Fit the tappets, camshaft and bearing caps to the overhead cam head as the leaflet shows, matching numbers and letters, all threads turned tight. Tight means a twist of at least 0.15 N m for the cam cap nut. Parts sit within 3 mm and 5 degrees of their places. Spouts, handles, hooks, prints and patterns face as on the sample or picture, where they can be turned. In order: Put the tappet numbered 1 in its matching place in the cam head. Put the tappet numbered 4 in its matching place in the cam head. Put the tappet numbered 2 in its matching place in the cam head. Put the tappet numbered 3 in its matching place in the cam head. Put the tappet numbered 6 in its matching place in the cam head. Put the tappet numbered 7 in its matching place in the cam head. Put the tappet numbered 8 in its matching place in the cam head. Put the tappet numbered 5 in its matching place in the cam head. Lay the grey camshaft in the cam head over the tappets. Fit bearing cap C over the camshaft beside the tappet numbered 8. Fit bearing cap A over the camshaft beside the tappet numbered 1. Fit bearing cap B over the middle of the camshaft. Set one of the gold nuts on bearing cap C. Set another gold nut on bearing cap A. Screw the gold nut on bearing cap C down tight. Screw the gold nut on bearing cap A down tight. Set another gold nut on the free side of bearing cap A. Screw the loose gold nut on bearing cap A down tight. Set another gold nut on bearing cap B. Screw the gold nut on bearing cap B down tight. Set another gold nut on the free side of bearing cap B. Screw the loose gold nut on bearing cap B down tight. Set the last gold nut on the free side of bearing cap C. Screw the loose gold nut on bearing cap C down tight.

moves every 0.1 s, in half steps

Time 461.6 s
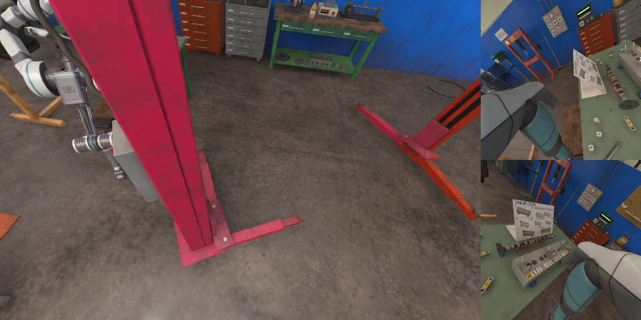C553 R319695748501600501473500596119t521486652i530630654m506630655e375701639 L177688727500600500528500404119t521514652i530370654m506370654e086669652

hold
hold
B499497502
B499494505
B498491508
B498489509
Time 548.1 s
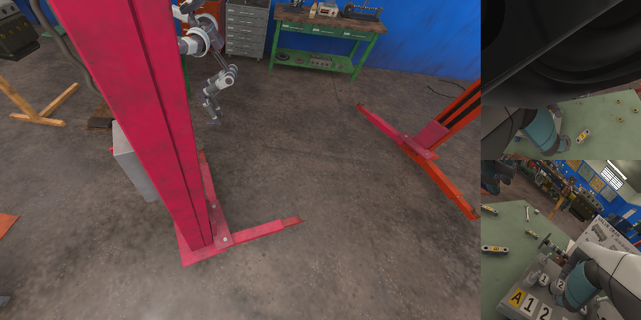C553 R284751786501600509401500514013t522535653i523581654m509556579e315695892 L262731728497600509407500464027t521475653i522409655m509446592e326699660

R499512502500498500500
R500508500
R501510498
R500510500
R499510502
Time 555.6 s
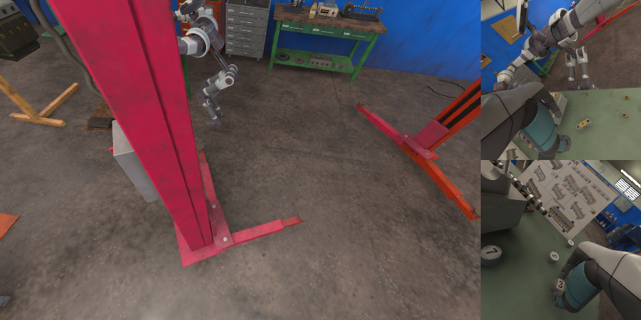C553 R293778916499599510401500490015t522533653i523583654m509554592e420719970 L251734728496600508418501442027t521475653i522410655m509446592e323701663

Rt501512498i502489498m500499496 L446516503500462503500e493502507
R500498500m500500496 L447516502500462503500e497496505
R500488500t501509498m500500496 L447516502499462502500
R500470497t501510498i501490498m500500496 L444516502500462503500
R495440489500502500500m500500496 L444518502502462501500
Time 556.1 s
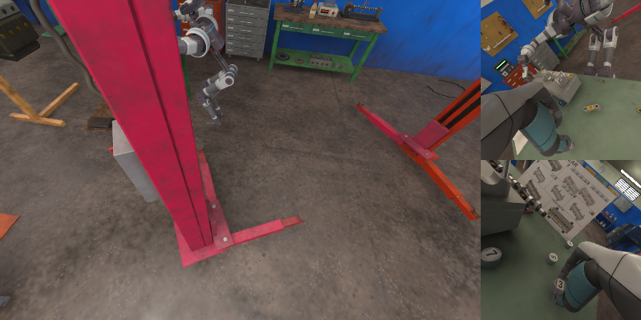C553 R293775916499599510401500490012t522535653i524582654m509554586e420719970 L237739729493600505443500418027t521475653i522410655m509446592e321702665

R490414480500506500500m500500496 L444516502502462501500
R481408464500508500500 L444516502500464503500
R476412451500506500500m500500496e437478495 L444516502500464503500e496500509
R471424437501506498500e425472491 L444518502499462502500e494498505
R470430429501508498500 L444516502499462502500e495496507
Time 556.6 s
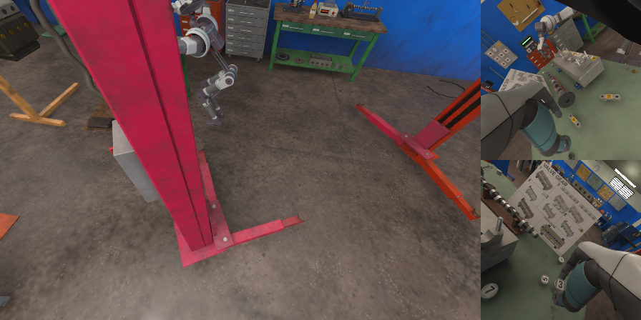C553 R288753905499599510400499496012t522535653i523581655m509554580e407714968 L222743729492600502474500403027t521475653i522410655m509446592e318703669

R469440419500508500500m500502498 L444518502500462503500
R470448415500506500500 L444518502500462503500
R471456410500506500500 L444516502500462503500
R473462407500506500500e404468466 L444516502500464503500
R478466403500506500500e406468460 L446516503500464503500
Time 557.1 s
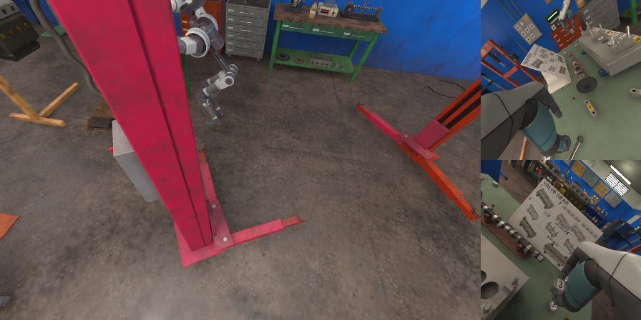C553 R281740882500600510400500502013t522535653i523581655m509556578e382707961 L207748730492600499509500400027t521475653i522410655m509446592e315704672

R481468403500508500500e408464454 L446516503499462502500
R485472401500508500500 L444516502499462502500
R486474399500506500500 L444516502500462503500e488494516
R492478398500506500500 L444516502500462503500e490492517
R497480397500506500500 L444514502500462503500e488492521
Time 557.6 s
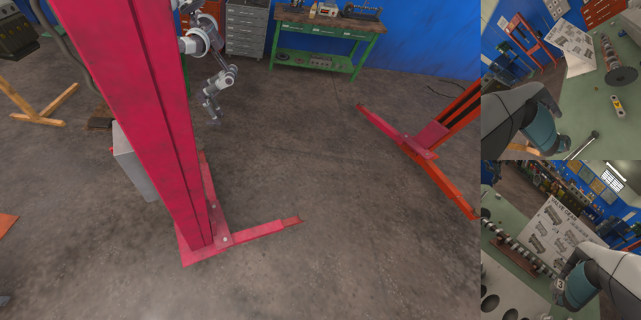C553 R277732855501600510400500509013t522535653i523581655m509556578e358698947 L192752730493600497542500409027t521475653i522410655m509446592e311703678

R503484396500506500500 L446516503499464502500
R504486397500506500500 L444516502498464503500
R509488398500506500500e429470424 L443518504498462503500
R512492398500508500500e433470422 L444520502500462503500
R518500400500508500500e435476416 L450524504500462503500
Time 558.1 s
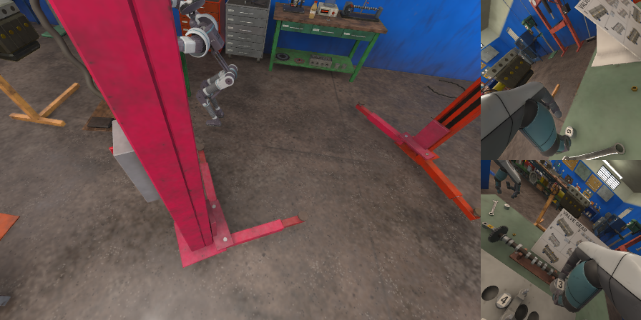C553 R278729828501600509401500515013t522535653i523581655m509556578e338690928 L177757731494600494570500429027t521475653i522410655m509446592e305702687

R521510399500506500500e441480421 L456530503499464502500
R524520401500506500500e446478417 L470532503499474502500
R525534410500506500500e459462419 L487532501498486503500
R524556426500506500500e467474432 L497518498498494503500
R520572445499506502500e468508448 L501504498499498502500
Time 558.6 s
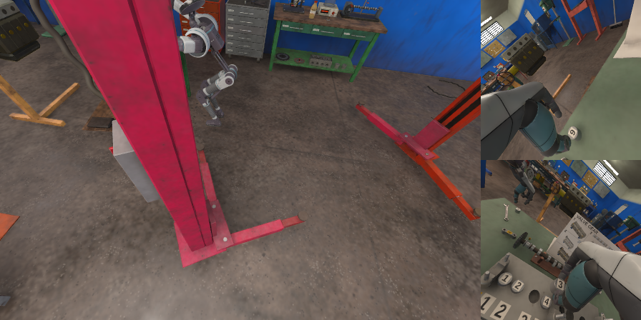C553 R284736803502599510402500521013t522535653i523581655m509556578e325683907 L171765731495600492583500444027t521475653i522410655m509446592e303703691

R511568471497506500500e475528470
R504550491
R500526500
R502508501500500500500
hold
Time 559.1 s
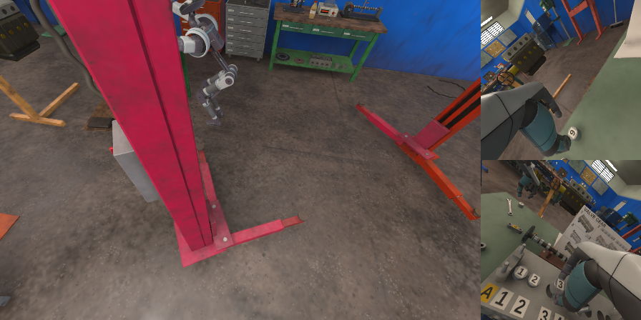C553 R286748799502600509403500524013t522535653i523581655m509556578e321688902 L171765731495600492583500444027t521475653i522410655m509446592e303703691

hold
hold
hold
R500514503500504500500t502510497 L501522498500492500500
R502526501500508500500 L502544497500486500500
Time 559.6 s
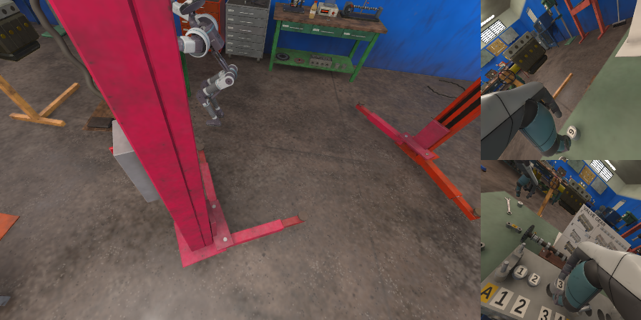C553 R286749800502600509403500526013t522535653i523581655m509556578e321689902 L171768731495600492585500448027t521475653i522410655m509446592e303704691

R500524500500508500500 L501558496500484500500
R498514499 L500558500497484500500e500504500
R500510500 L500544500e500500503
R502510501 L500522503
R502510501 L500510500
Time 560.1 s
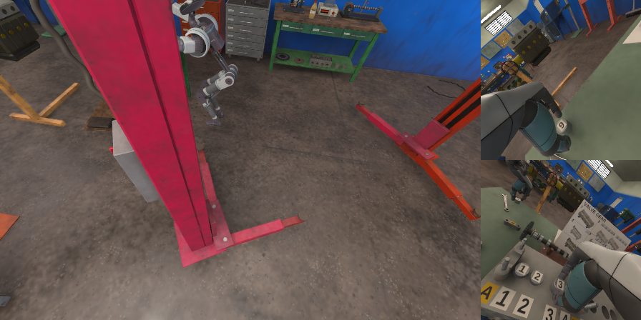C553 R286753800502600509404500529013t522535653i523581655m509556578e320691901 L171778731496599490589499455027t521475653i522410655m509446592e303706691

R500510500 L500504500
hold
R500502500
L500498500
hold
Rt501508498i501493498 Lt500498500i500502500
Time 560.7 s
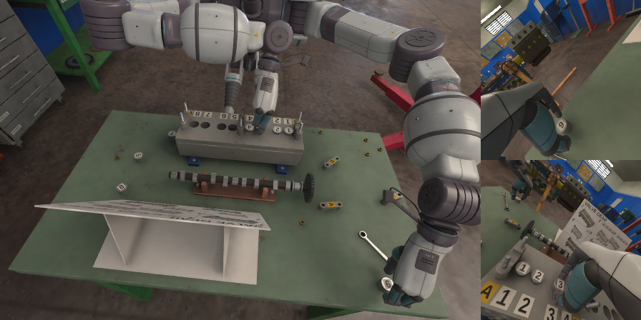C553 R520631387491600502478500402013t522535653i523581655m509556578e416569413 L597656277510599497539499592027t521475653i522410655m509446592e627583411

Rt500503500i500498500 Lt500495500i500505500
Rt500499500i500501500 Lt500492500i501508500
Lt500490500
R500502500t500499500i500501500 Lt500496500i501505500
Ri500501500 Lt500497500i500505500
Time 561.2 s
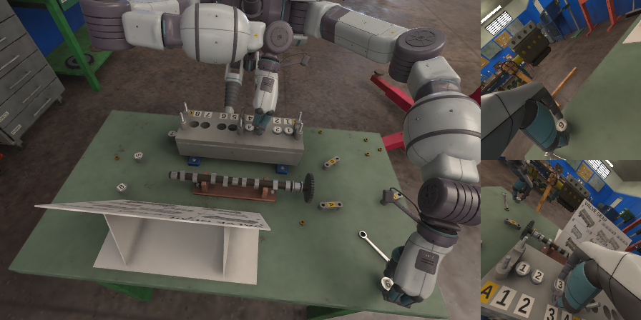C553 R520631387491600502478500402016t522533653i523582655m509556578e416569413 L597656277510599497539499592015t521466653i523417655m509446592e627583411

Rt500497500i499503500 Li500504499
Rt500493500i499508500m500499504 Lt501493498i501507498m500500497
Ri499510500m500498508 Lt501489497i502510497m500501496
Rt500496500i499509500m500498509
Ri499507500m500499509 Lt501489497i502511497m500500496
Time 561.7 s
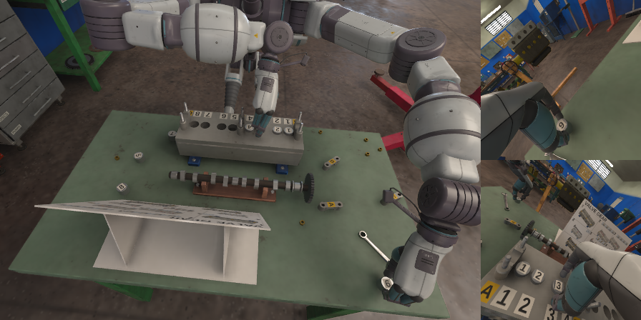C553 R520631387491600502478500402026t522526653i522592654m509554587e416569413 L597656277510599497539499592012t522465653i524419654m509446588e627583411

Rm500501506 Lm500500496
Ri500502500m500501504 Lm500500496
Ri500500501 Lm500500496
Ri500499500m500500501
Ri500498500 Lt501489498m500500496
